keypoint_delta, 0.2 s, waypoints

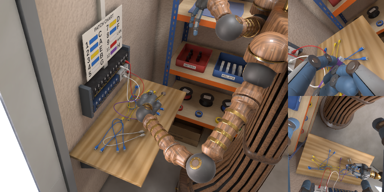R 384 662 1341, 13 97 -21, -71 -5 -70, 195, tips 0 -110 179, 109 0 179, 0 109 179, -109 0 179. L 101 1042 1161, 19 42 89, 98 -6 -18, 0, tips 0 -21 145, 9 0 178, 0 24 105, -19 1 182. Base. Camera 1254, 3 66 75, 100 -5 0

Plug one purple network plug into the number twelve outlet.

Rt500500500i500500500m500500500r500500500 L500500500t500495494i489501493m500500506r511499495 B500500500
